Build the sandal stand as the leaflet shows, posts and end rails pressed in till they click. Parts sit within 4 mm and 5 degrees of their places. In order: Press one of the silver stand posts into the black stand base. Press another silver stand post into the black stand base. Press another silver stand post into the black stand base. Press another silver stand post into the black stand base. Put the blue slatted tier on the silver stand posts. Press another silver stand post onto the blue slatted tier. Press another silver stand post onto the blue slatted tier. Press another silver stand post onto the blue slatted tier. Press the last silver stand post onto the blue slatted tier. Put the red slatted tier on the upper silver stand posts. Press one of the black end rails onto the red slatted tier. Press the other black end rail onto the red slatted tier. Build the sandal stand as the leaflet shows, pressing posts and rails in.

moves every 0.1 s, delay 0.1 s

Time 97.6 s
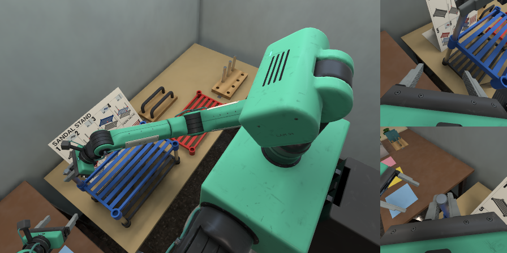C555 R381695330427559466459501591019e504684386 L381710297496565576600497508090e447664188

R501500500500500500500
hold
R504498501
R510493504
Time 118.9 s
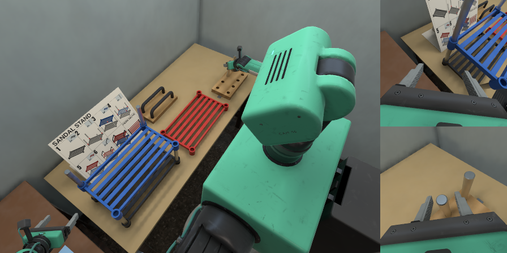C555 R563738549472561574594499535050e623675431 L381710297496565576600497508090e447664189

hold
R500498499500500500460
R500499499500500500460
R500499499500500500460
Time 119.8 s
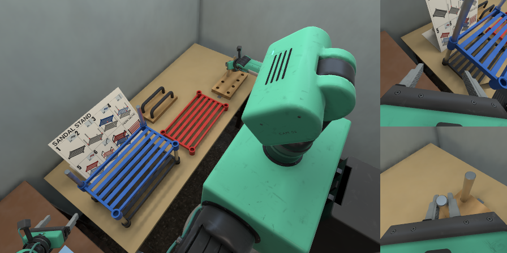C555 R562738548473561574594499535019e623676431 L381710297496565576600497508090e447664189

R497472493500499500500
R492469486500497500500
R485468475500495500500
R478468465500493501500
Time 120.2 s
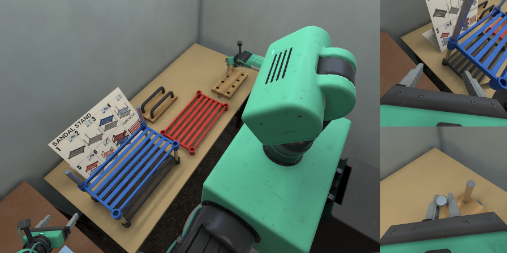C555 R560726544471561573593499538019e629669432 L382710297496565576600497508090e447664189

R474467461500491501500
R474467460500491500500e518481497
R474468460500491500500e515482498
R474468460500491500500e512485498
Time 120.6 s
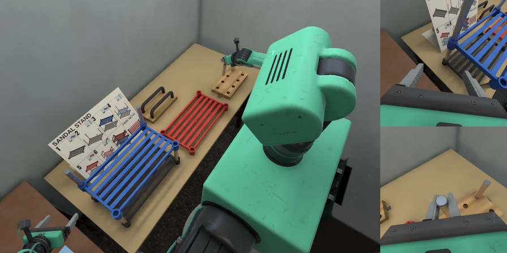C555 R549712528462561569587499549019e638662429 L381710297496565576600497508090e447664189

R474467461500491500500e509487499
R474468460500492500500e506489500
R473469459500491500500e505490500
R473471458500490500500e502491502
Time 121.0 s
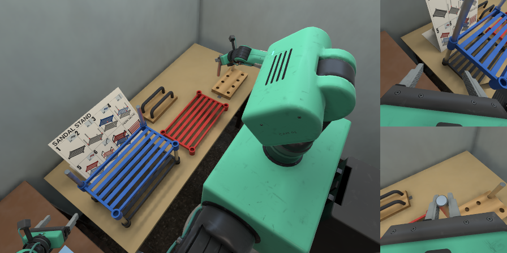C555 R537699510453561564580499560019e642657428 L381710297496565576600497508090e447664189

R472475457500490500500e501491504
R471478455500489500500e499490506
R470482454500488501500e497490507
R469487453500487501500e494489510
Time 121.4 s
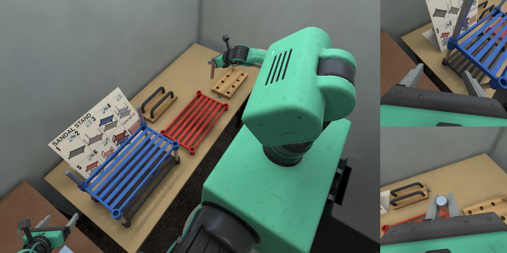C555 R524688491444561556570499572019e643653429 L381710297496565576600497508090e447664189

R468491452500486500500e491487513
R469495451499486500500e488484516
R468497450499486500500e485481519
R468499450500486500500e480482521
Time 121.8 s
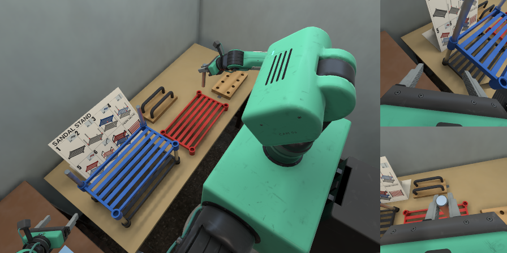C555 R510685470434561543554499584019e640648434 L381710297496565576600497508090e447664189

R470499452500486500500e480503514
R471499453500486501500e480530504
R470499452500485501500e475541501
R470499452500485500500e471541501
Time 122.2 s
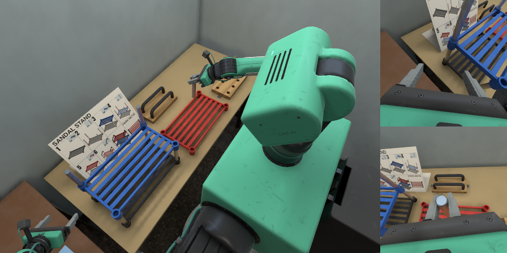C555 R497685449426561529536499593019e631651439 L381710297496565576600497508090e447664189

R469499450500486500500e466539502
R470499451500486500500
R470499450500485500500
R470499450500486500500
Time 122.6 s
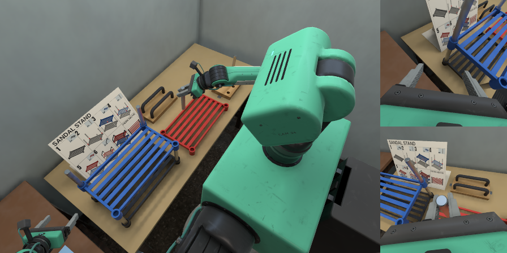C555 R483685428422562513515498599019e617668440 L381710297496565576600497508090e447664189

R470499451500486500500
R471499452499486501500
R472499451499486501500
R472499451500486500500
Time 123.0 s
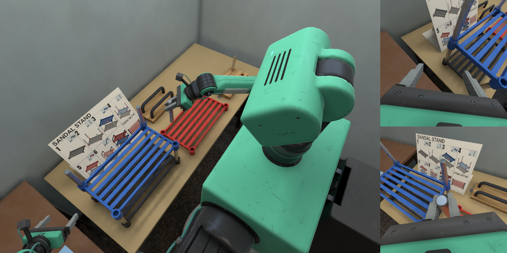C555 R469686406421561495493499600019e598681438 L381710297496565576600497508090e447664188

R471499452500487500500e450516493
R471499451500488500500e450512492
R472499451500488500500e450506493
R472499452500489500500e452505490
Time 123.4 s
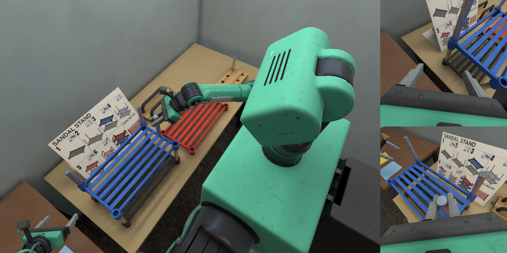C555 R456686384424562481474498597019e576689434 L381710297496565576600497508090e447664188

R472499452500489500500e451507484
R472498453500490500500e453508481
R472499453500491500500e454506479
R472499453499492501500e455504477
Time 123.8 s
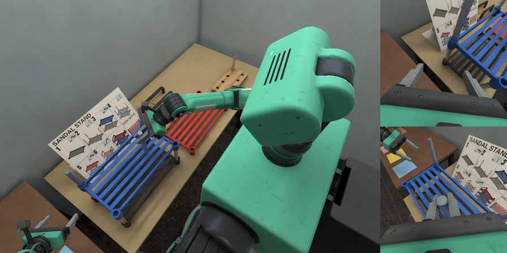C555 R443686363428562469459498591019e555692427 L381710297496565576600497508090e447664188

R473498452499492501500
R473498453500491500500
R472498454500491500500
R474499456500492500500
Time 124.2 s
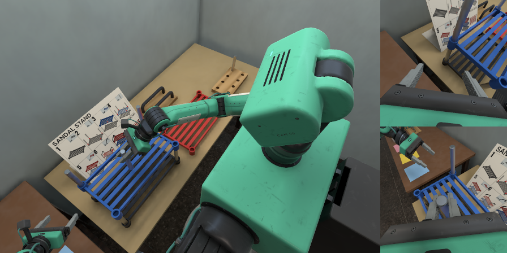C555 R430686342433562460448499585019e536692417 L381710297496565576600497508090e447664188

R479499464500494500500
R486499475500496501500
R494499488
R500498496
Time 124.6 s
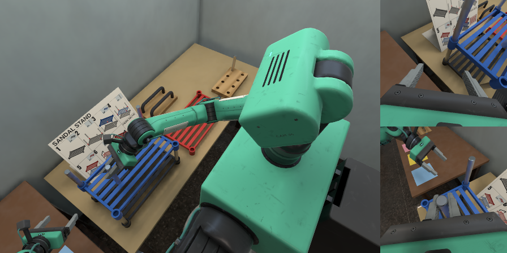C555 R421686328436562454441498581019e523690407 L381710297496565576600497508090e447664188

hold
hold
R501499501
hold
R502499502
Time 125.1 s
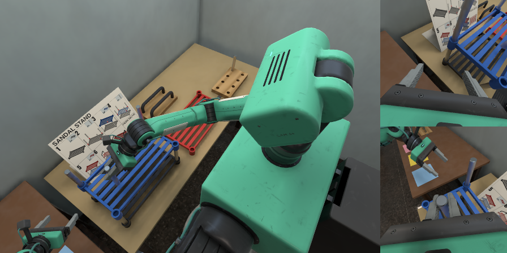C555 R421686328436562454441498581019e522690406 L381710297496565576600497508090e447664188

hold
R502499502
hold
hold
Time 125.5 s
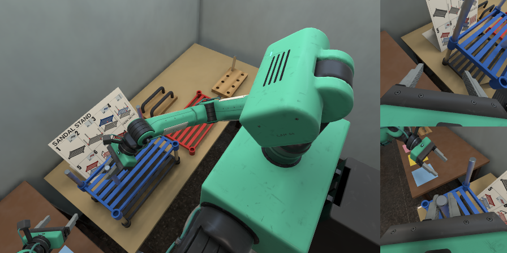C555 R421686328436562454441498581019e522690407 L381710297496565576600497508090e447664188

hold
R502499489
R502499477500499500500
R503500464
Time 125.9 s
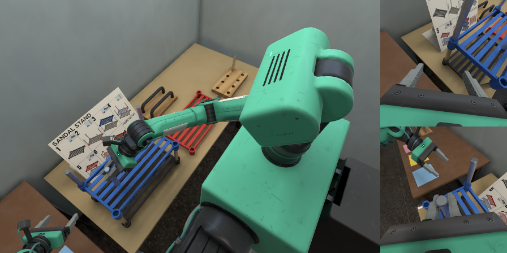C555 R421686325436562454441498580019e522691406 L381710297496565576600497508090e447664188

R503500455500500499500
R503500452
R503501457
R503506471
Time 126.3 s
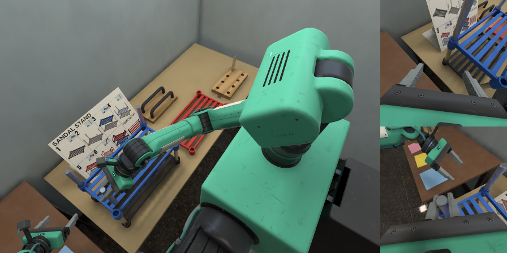C555 R422687306437562454440499580019e515692394 L381710297496565576600497508090e447664188

R503511486
R503513495
R502513500
R501515501
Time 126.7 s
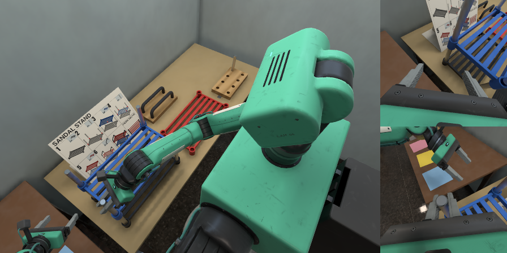C555 R422692300437562454440499580019e515694388 L381710297496565576600497508090e447664188

R501515500
R501515500
R502512500
R501513501
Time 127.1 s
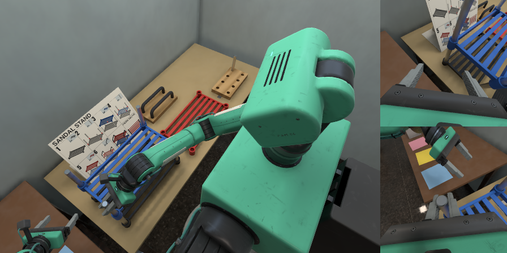C555 R422696300436562454440498580019e517696388 L382710297496565576600497508090e447664188

R500511501
R500506501500500498500
R501500500
R502494500
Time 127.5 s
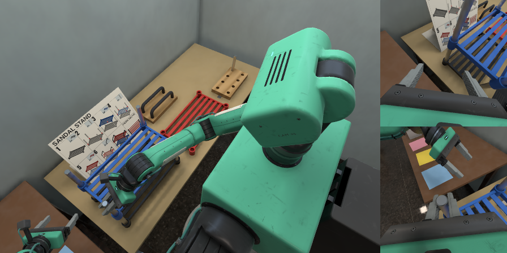C555 R422696300437561453440499580019e517696388 L381710297496565576600497508090e447664189

R502489500
R502488500
R503493499
hold
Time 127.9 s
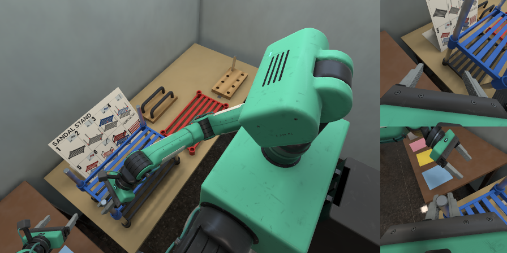C555 R422694300437562453440501580019e516695388 L381710297496565576600497508090e447664188

hold
R502501499
R502505499501500501531
hold
hold
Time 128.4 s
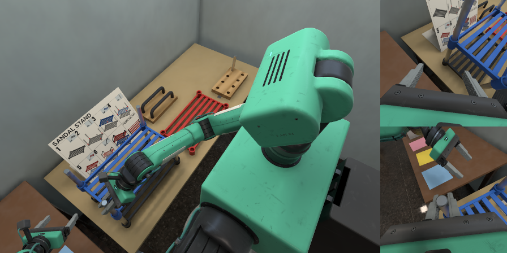C555 R422695300437562453440500580020e517696388 L381710297496565576600497508090e447664188

R501499501
R502498501
R508493505
R515487511
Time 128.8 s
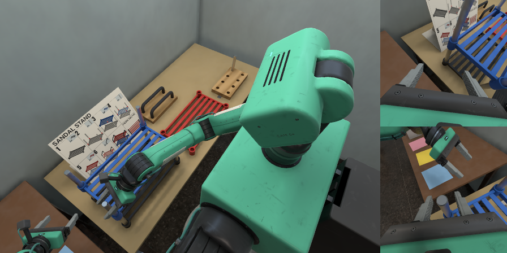C555 R422695300437562453440499580050e517696388 L381710297496565576600497508090e447664188

R521485518
R523486521500501499500
R515491515
R506497505500501500500
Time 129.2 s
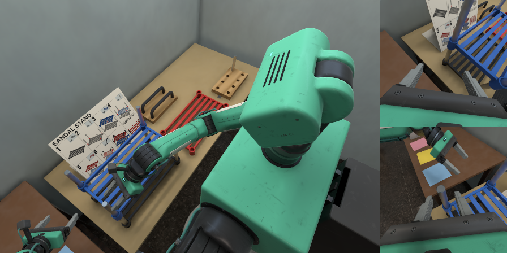C555 R430690307437562454441499581050e521696395 L381710297496565576600497508090e447664188

hold
R501499499
hold
hold
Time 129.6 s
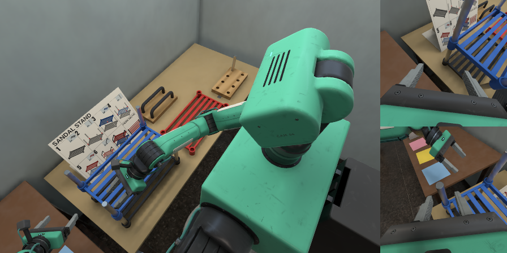C555 R431689308436562454442500581050e521696396 L381710297496565576600497508090e447664188

hold
hold
hold
R513502520500503500500
R525505540500506500500
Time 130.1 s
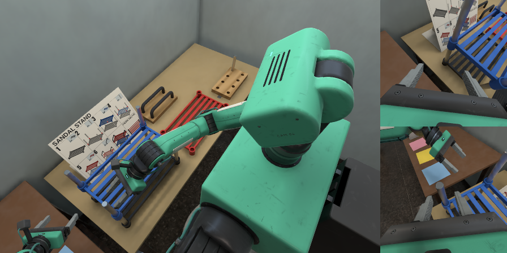C555 R431689308436562454442500581050e521696396 L381710297496565576600497508090e447664188

R530507548500508500500
R529507548500508500500
R527507546500508500500
R527507546500508500500
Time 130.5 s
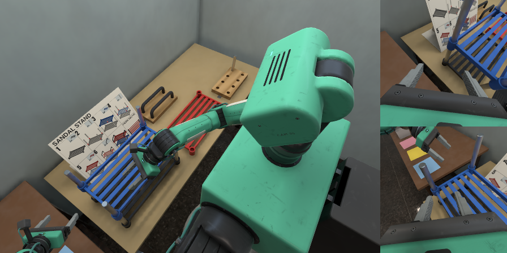C555 R442692327432562461450500587050e537700408 L381710297496565576600497508090e447664188

R528507546500508500500
R528507547500508500500
R528507547500509500500
R528507547500509499500
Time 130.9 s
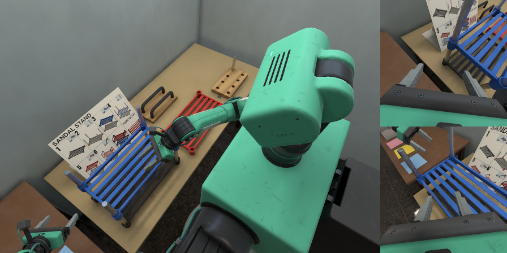C555 R454695348428562470461500592050e558700419 L381710297496565576600497508090e447664188

R528507547500510499500
R528507547500510500500
R528507547500511500500e551482516
R528508547500512500500e549479515
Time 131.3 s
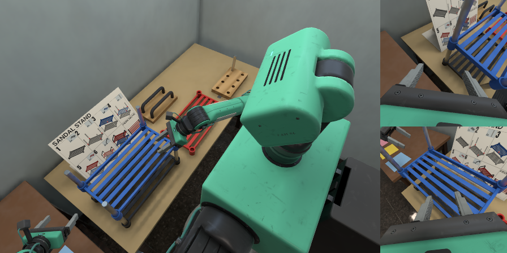C555 R466698368424563481475500597050e580696427 L381710297496565576600497508090e447664188

R528508548500512500500
R528507548500513499500
R529506548500513499500
R529507548500513500500
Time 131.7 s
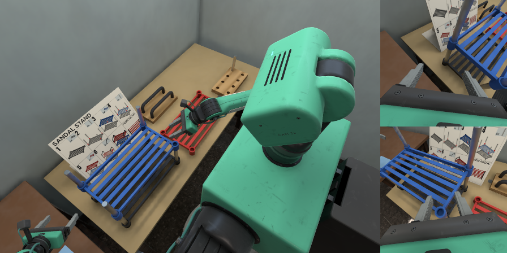C555 R478702389423563494493501600050e602686433 L381710297496565576600497508090e447664188

R528508547500513500500e540469505
R529508548500514500500e536466505
R529508548501514500500e532466504
R529508548501514499500e529468502
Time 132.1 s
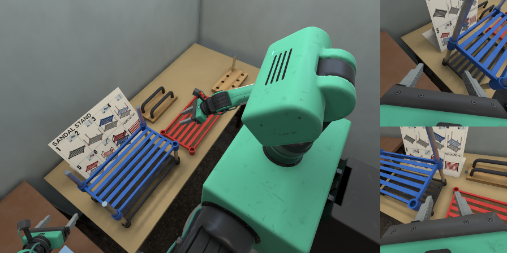C555 R490705410423563510513501599050e620672436 L381710297496565576600497508090e447664189

R529507547500513499500e528478494
R529507547500513500500e529490485
R529507547500514500500e528502478
R529507548500514500500e525511473
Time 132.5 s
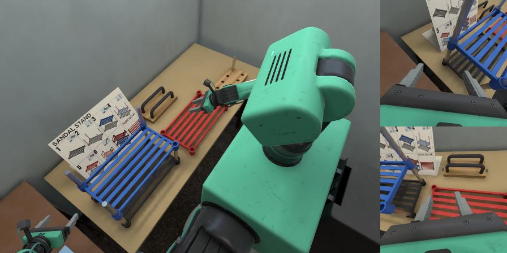C555 R502708431427564525533501595050e633661433 L381710297496565576600497508090e447664189

R530507548501514499500e522520468
R531507549501514499500e518526465
R531508548500514500500e513518473
R530508547500514500500
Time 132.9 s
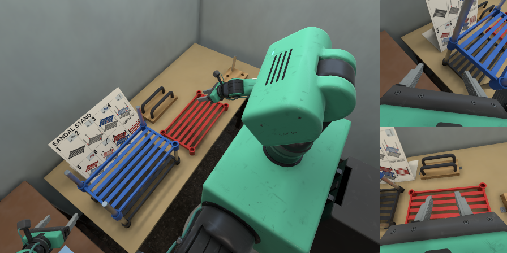C555 R515711453434564539551500586050e643667421 L381710297496565576600497508090e447664189

R530508547500513499500
R530508547500513499500e504502494
R530507547501513500500e502502496
R530506547501513500500e500502498
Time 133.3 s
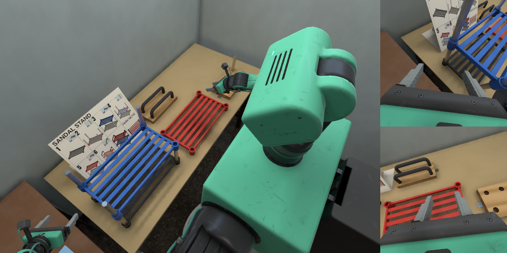C555 R528715473443565551567500574050e647668416 L381710297496565576600497508090e447664189

R531507546500512499500e499501501
R530507545500511499500e498500503
R530507546500510500500e496499505
R530507546500510500500e495497508
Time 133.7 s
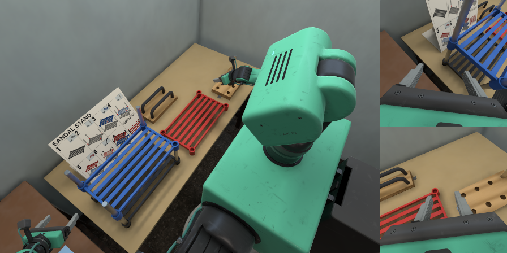C555 R541718494453565560579500561050e647668416 L381710297496565576600497508090e447664189

R530507546501509500500e494497510
R529506545501508500500e493496511
R530506546500508499500e491495513
R530506545500508499500e489495515
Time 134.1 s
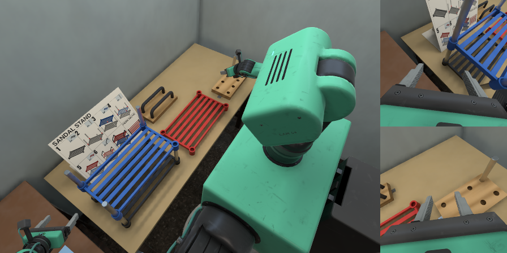C555 R553722514462565566586500550050e645666420 L381710297496565576600497508090e447664189

R530507545500509500500e487495516
R530507545500509500500
R529506544500508500500
R528506542500507499500
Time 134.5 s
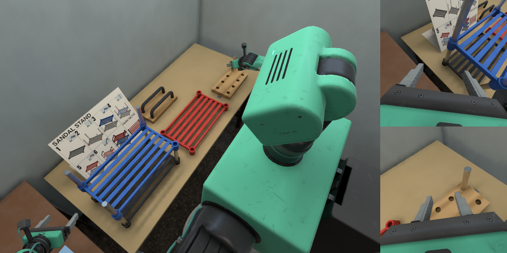C555 R566725535471565570592500539050e639663427 L381710297496565576600497508090e447664189

R522504533500506499500
R515502522501504500500
R508500510501502500500
hold
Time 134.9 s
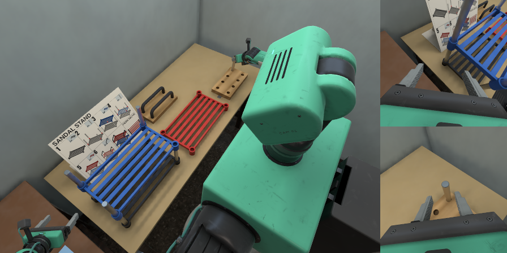C555 R576727550477565572595499531050e632663433 L381710297496565576600497508090e447664189

hold
hold
R500499499
hold
R499499499
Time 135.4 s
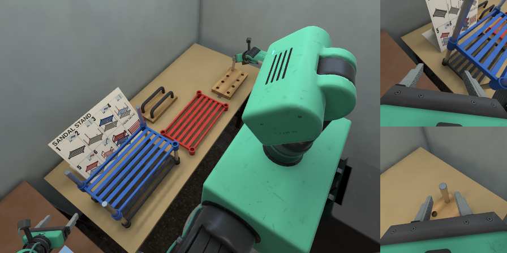C555 R576728551478565573595499530050e632663433 L381710297496565576600497508090e447664189

R499499498
R499499498
hold
hold
R499504505
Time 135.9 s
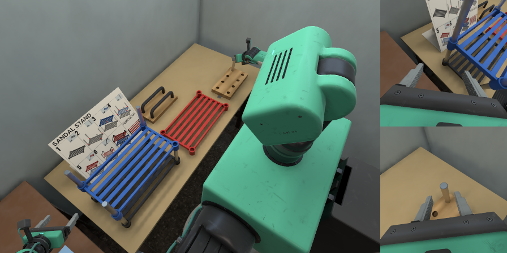C555 R576728550478565573595499530050e632664433 L381710297496565576600497508090e447664189

R498509512
R498512516
R497513517
R497511515
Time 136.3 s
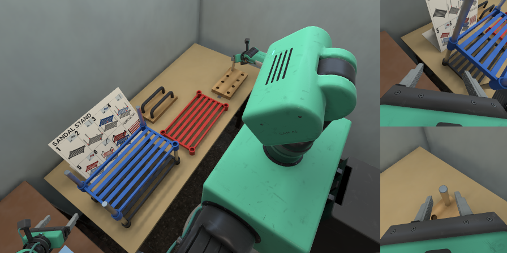C555 R575732555478565573595499530050e626667435 L381710297496565576600497508090e447664189

R497510513
R497508511
R497507508
R499504504
